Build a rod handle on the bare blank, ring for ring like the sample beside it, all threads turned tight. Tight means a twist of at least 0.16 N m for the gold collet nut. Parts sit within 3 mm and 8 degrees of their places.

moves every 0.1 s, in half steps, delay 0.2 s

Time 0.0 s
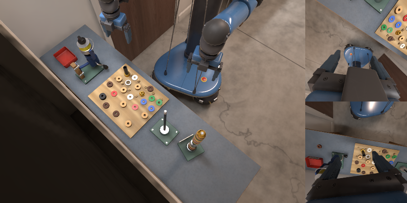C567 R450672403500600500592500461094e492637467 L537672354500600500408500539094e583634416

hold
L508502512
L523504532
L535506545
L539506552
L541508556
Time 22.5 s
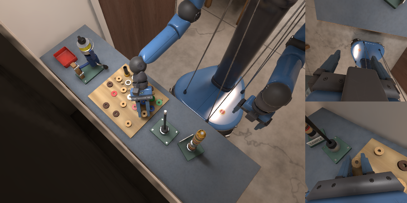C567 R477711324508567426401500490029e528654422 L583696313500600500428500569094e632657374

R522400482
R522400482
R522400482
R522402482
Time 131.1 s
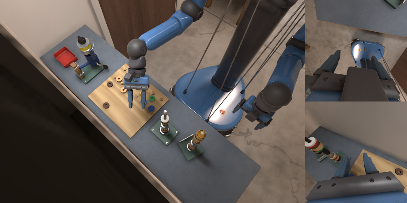C567 R469688325494566426400501509042e530655424 L583696313500600500428500569094e632657374

R409546528500518500500
R411546529501518501500
R411546529501518501500
R411546529501518501500
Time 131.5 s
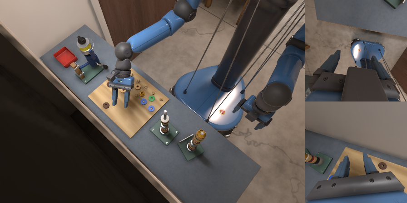C567 R449698331484567427403501522042e522653421 L583696313500600500428500569094e632657374

R425544526501516501500
R451542518500512500500
R478530509
R493512505
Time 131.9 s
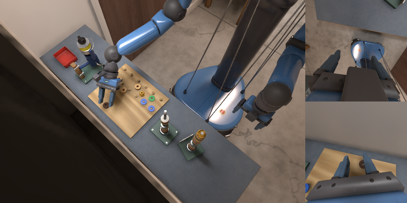C567 R430708337474567430406500535042e511648418 L583696313500600500428500569094e632657374

hold
hold
hold
hold
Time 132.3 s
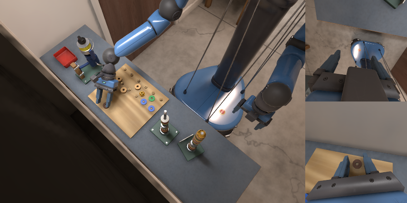C567 R427712338473567431407500537042e508646417 L583696313500600500428500569094e632657374

hold
R500500500
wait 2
R500512497
R501524496
